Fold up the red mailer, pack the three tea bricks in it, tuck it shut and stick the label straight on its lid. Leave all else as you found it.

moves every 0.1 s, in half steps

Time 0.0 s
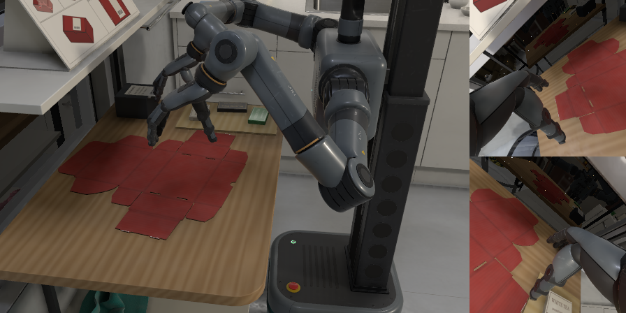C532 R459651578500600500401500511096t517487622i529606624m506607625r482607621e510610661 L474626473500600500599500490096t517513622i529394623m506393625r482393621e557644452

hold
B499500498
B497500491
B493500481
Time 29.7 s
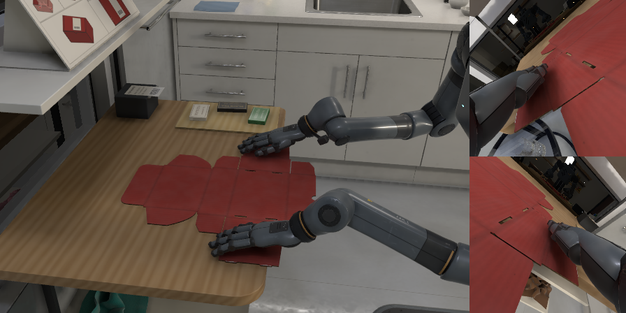C532 R531692551480598503403479515029t557603574i533644595m506654600r478645596e650662567 L514692448479598503597521485030t557397574i533356595m506345599r478356596e628667411

R525508492m500497503 L527508492i500501502
R514508495i500497503 L514508495i500502502m500504504
Li500502502r500501501
Ri500497504m500497504 Li500503503m500505506r500501501
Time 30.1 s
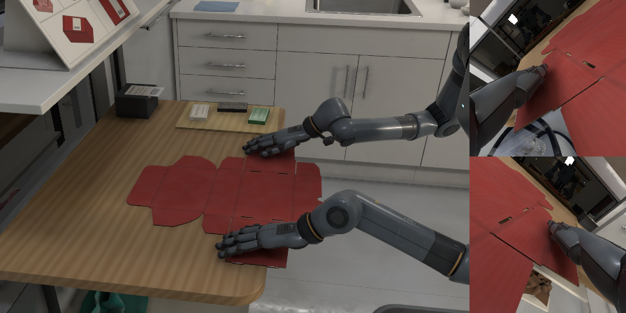C532 R533692550479598503403479515029t557603574i533644595m506654600r478645596e653662566 L517692447479598503597521485029t557397574i533356595m506345599r478355596e632667410

Lm500505506r500501501
R500502500m500496504 L503502500m500506507
R500484500m500496504 L503484500
R495466494499498496500m500496504 L506468500499502496500i500502502m500506506
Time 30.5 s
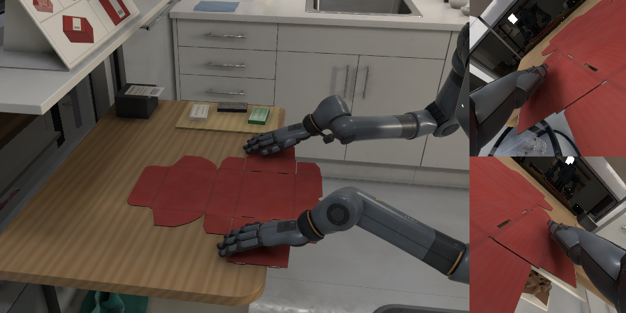C532 R533690550481598503403480515026t557603574i533641598m506651603r478644597e653662567 L517690447480598503597520485026t557397574i533358598m506350604r478356597e632667410

R474462467500492494500i500499501m500499501 L524472509499516496500i500500501
R453464440501486492500i500501498m500502498 L543484516500530497500i500499499m500498498
R447470427501484492500 L550492515500536497500m500496496
R445470426499484493500i500502498m500502498 L550492512499536498500i500500499m500496496
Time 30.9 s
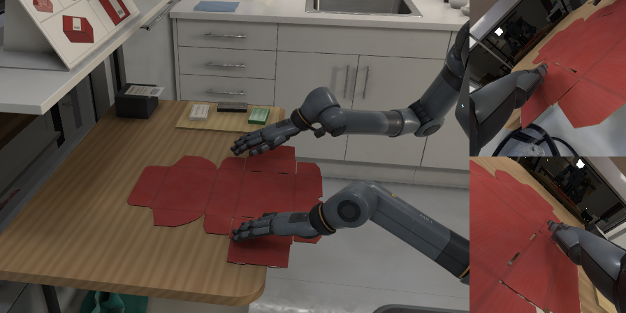C532 R524682537486599502401486505027t557603574i533642597m506652602r478644597e639662566 L526687450483598506592518464026t558397574i533360600m506349603r478356597e635666403

R447472427499484493500i500501499 L550492509499538498500i500501500
R447472424499486493500 L552492505500538497500i500497496
R447474424500486494500 L550492499500536497500
R448474423500484494500 L548492497500536497500
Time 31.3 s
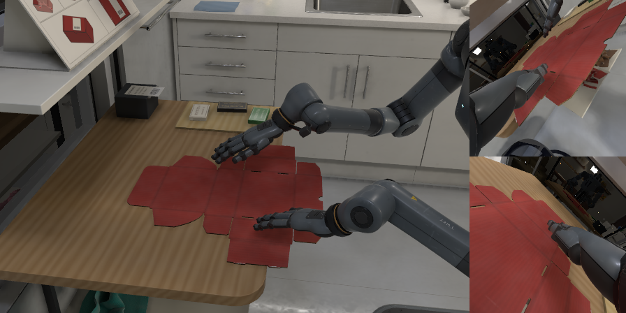C532 R512676521491600500401491493028t557603574i533643596m506653602r478644597e620659560 L538685451486599509578517440026t558397574i533360600m506347602r478356597e639660390

R450476424499484493500 L546490494499536498500
R450474424499486493500 L543490491499536498500
R451476423500486494500 L540492488500536497500i500501500
R455480428500488494500 L539492484500538497500
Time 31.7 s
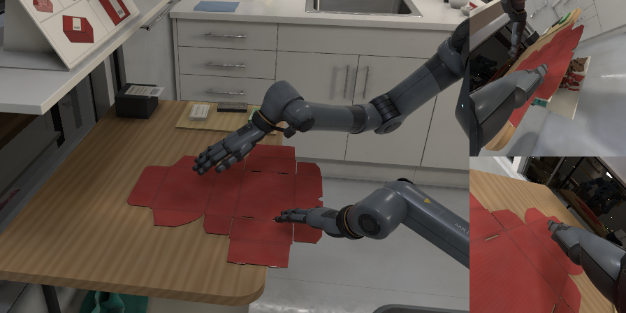C532 R501671504497600500402497482028t557603574i533643596m506653602r478644597e604652551 L547683449490599512559515421026t558397574i533362602m506347602r478356597e640652379

R473488457500492497500 L538492483502538499500i500497496
L536494484503536500500
R503500503 L536498487504536499500e504472475
L538504488507536499500e507478481
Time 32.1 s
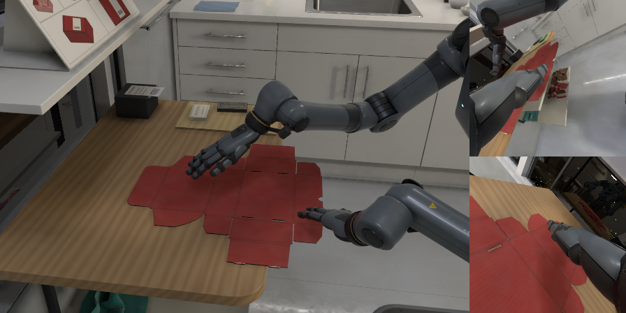C532 R499670501498600500402498480028t557603574i533643596m506653602r478644597e600649547 L555682446494598516535518408026t558397574i533361601m506347602r478356597e641644371

L542514493511532501500
L547524502517530504500
L554538519522526504500
L554550535528520505500
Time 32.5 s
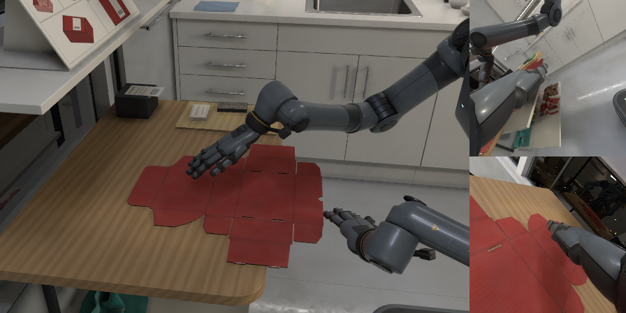C532 R499670501498600500402498480028t557603574i533643596m506653602r478644597e600649547 L566688449496595531514532406026t558397574i533360601m506347602r478356597e646642370

L541562549528510505500
L526572563527502503500
L514576568524498503500
L506570564521498503500
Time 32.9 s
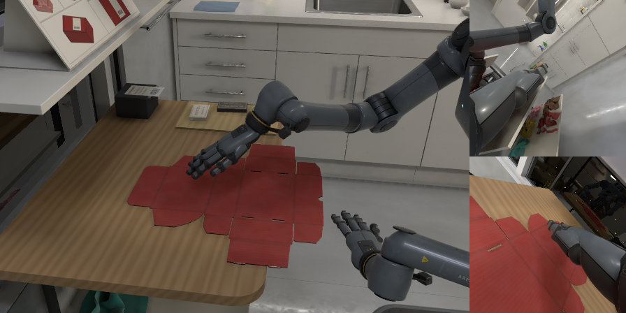C532 R499670501498600500402498480028t557603574i533643596m506653602r478644597e600649547 L571702461494588548511548413026t558397574i533360601m506347602r478356597e651651379

L503542540513498502500
hold
hold
hold
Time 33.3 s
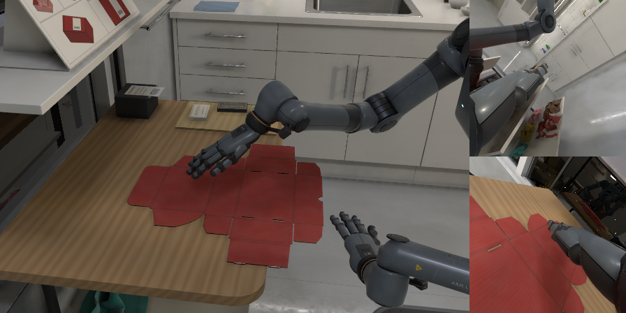C532 R499670501498600500402498480028t557603574i533643596m506653602r478644597e600649547 L572707466493585553511553416026t558397574i533360601m506347602r478356597e651654383

hold
hold
Rt505498501i500498502 L500500500
Rt520479513i499490511m500493507r500497503
Rt520450531i497478520m500482515r501488511
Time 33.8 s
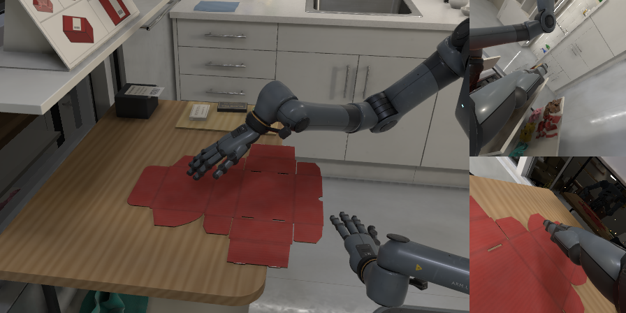C532 R499670501498600500402498480034t571592581i533637603m506648606r478642599e600649547 L572707466493585552511553416026t558397574i533360600m506347602r478356597e651654383

Rt495423544i497471521m500467519r503475519
Rt452411537i498479514m500468515r503470519
Rt446434519i498484508m500478508
Rt462462502m500486503r501487506
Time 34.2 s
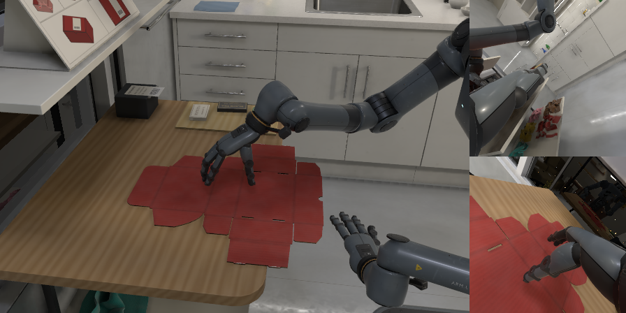C532 R499670501498600500402498480092t538504626i530611621m506614624r481613619e600649547 L572707466493585552511553416026t558397574i533360600m506347602r478356597e651654383

Rt485482496m500493501
Rt490493497
R500510500
R502530499t495499500 Li500501500
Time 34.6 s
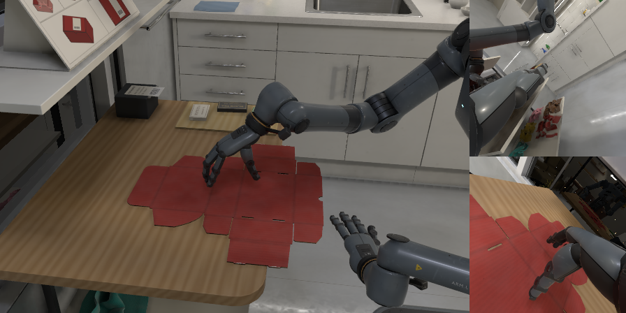C532 R499671501498600500402498480096t519487622i529606624m506608625r482608621e600649547 L572707466493585552511553416026t558397574i533360600m506347602r478356597e651654383

R503542497 Li500497496
R502544496
R500536497
R502524499
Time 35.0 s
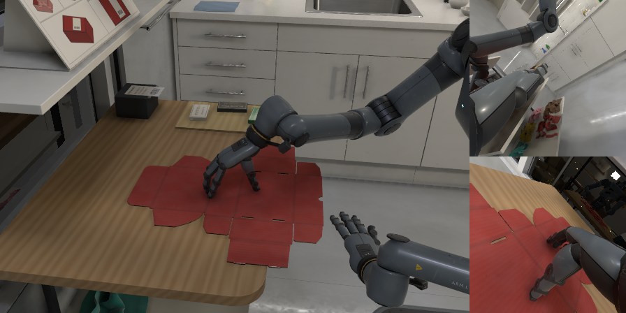C532 R499679500497600500402497480096t517487622i529606624m506607625r482607621e602651547 L572707466493585552511553416026t558397574i533360600m506347602r478356597e651654383

R503520500
R500522500 Li500501500
R500524500500498497500t500501500 Li500497496
R501526502
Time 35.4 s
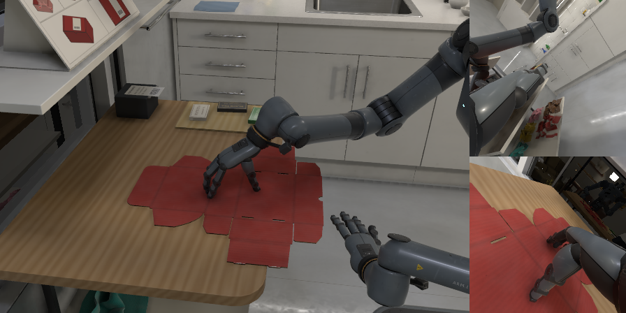C532 R499680500496600500402496480096t517486621i529606624m506607624r482607621e602651547 L572707466493585552511553416026t558397574i533362602m506347602r478356597e651654383

R501528502t500502501
hold
R501530502t500503501m500500501
Li500501500
Rt500504501 Li500497496
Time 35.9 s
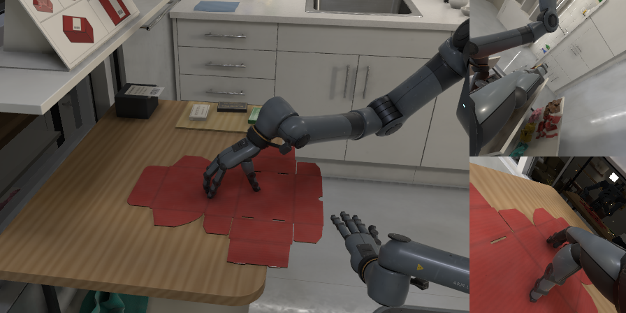C532 R499680500496600500402496480096t517485621i529606624m506607624r482607621e602651547 L572707466493585552511553416026t558397574i533360600m506347602r478356597e651654383

hold
Rt500504501
Rt500504501 L479500516
L455500542500496500500i500501500
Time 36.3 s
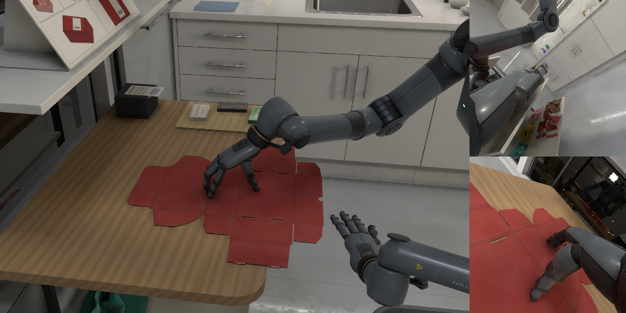C532 R499680500495600500402495480096t517486621i529606624m506607624r482607621e603651547 L571707467493585552511553416027t558397574i533360600m506347602r478356597e649655384

Rt500502500m500500501 L447490555
Rt500499500 L459476547500494500500i500497496
Rt499497499 L473460529499494498500
Rt499496499 L486446512496498498500
